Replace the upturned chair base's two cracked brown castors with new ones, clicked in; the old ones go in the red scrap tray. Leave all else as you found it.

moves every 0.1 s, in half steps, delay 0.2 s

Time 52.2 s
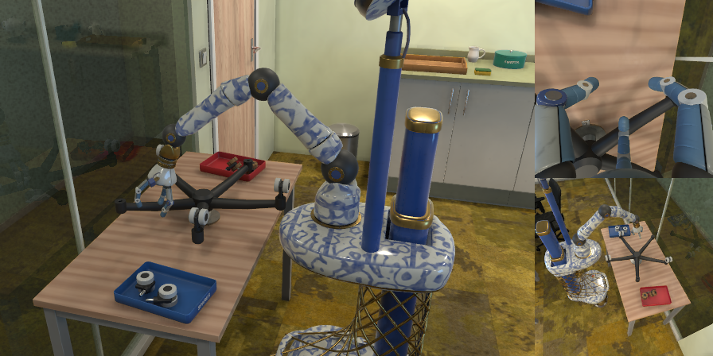C526 R409706611470595491429484568079t500452647i541524647m459524646e498603616

R512510381497490495500
R518512382499490494500
R519516384499490494500
R519522388499490494500
R520526397499490494500
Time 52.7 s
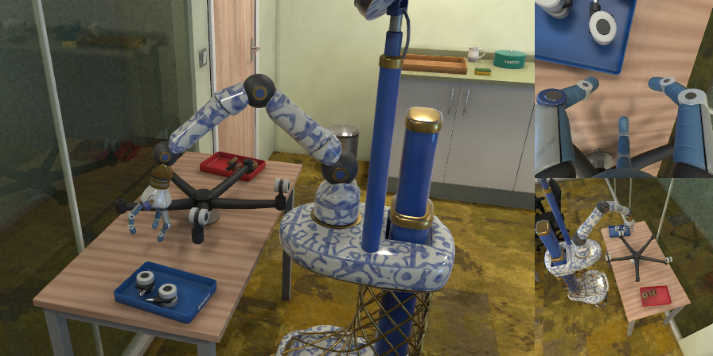C526 R412709578476596487422489561079t500452647i541524647m459524646e494604602

R513536420499490494500
R505546446498492497500
R499546471499496498500
R496536489
R496518498
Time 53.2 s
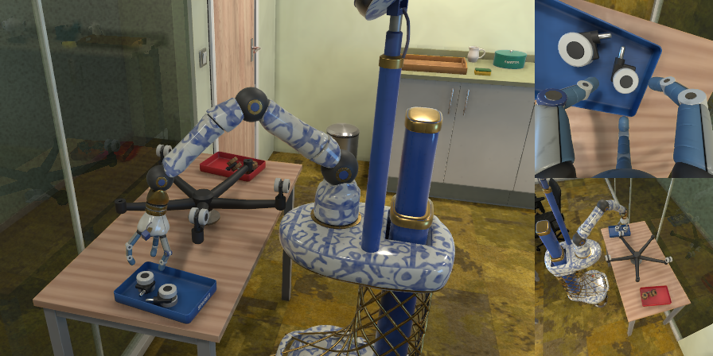C526 R415719556482597485417493555079t500452647i541524647m459524646e489611590

R498506501
hold
hold
R493514497t500503500i497499500m502499500
R485532495t500505500i496498500m504498500
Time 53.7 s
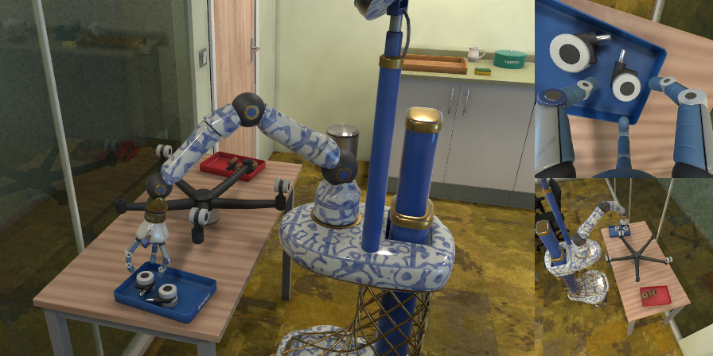C526 R414723555482597485416493555079t500452647i541524647m459524646e487614589

R487538494t500505500i496498500
R492532495498500501500t500505500i496497500m504498500
R497518495t500505500i496497500m504498500
R499506498t500505500i495497500m504498500
Rt500505500i495498500m504497500
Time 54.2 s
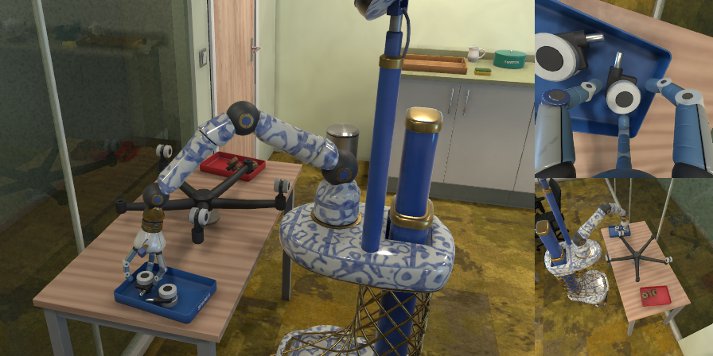C526 R412731553482597484416494555067t500459647i536521647m463521646e483620587

Rt500505500i495498500m504497500
Rt500505500i495497500m504497500
Rt500505500i495497500m504498500
Rt500505500i495497500m504498500
Rt500506500i495497500m504498500
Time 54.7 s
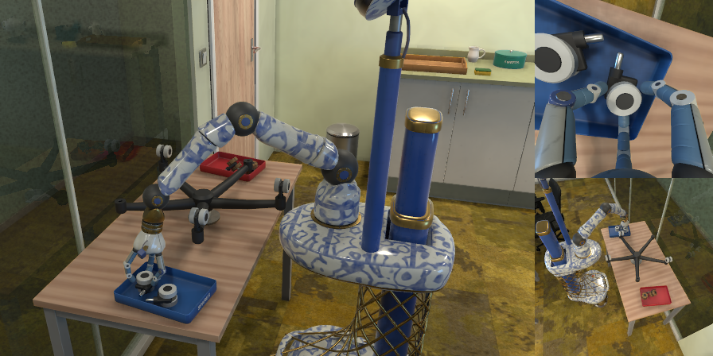C526 R412731553482597484416493555052t500467647i529517647m469518646e483620587

Rt500506500i498499500m504498500
Rt500506498i493495497m507496498
Rt500517493i478487490m521488491
Rt500527486i466480479m533481481
Rt500529484i463479475m537479477
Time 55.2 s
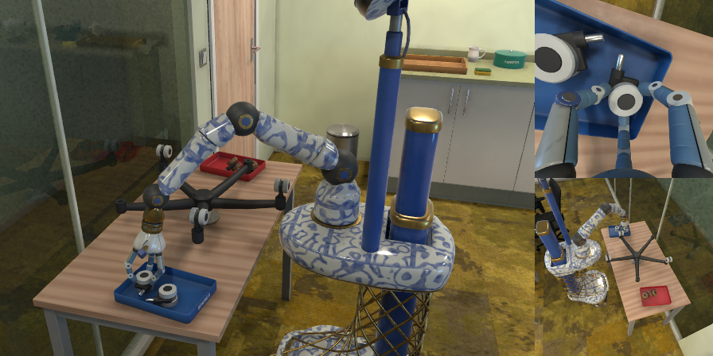C526 R412731553482597484416494555044t500472646i526515646m472516646e483620587

Rt500528485
R500498500i464479476
R500486500e502494508
R500470500t500527486
R501454502
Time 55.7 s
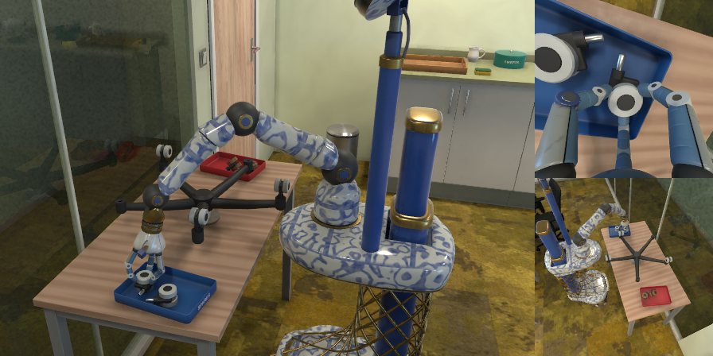C526 R411730553482597484416493555042t500473645i525515646m472515646e483620588

R502444499
R500446500
R500458500
R500476500
hold
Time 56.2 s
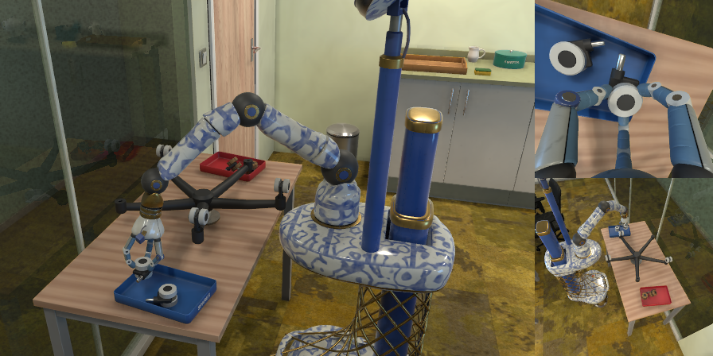C526 R411718554482597484417493555042t500473645i525515646m472515646e487614589

hold
hold
R492496510501494506500
R479492520503486512500
R466488532505478520500m537481477
R456484543508472528500
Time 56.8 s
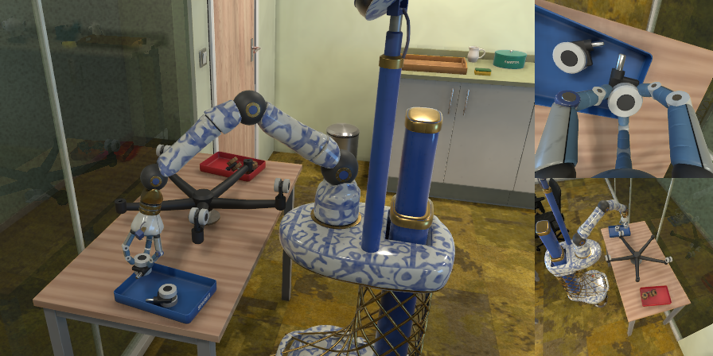C526 R411716554480597484416492553042t500473645i525515646m472515646e488612590

R451480550511468533500
R446478558515464537500
R449478563520464537500
R452480564523466538500
R456480563524466537500
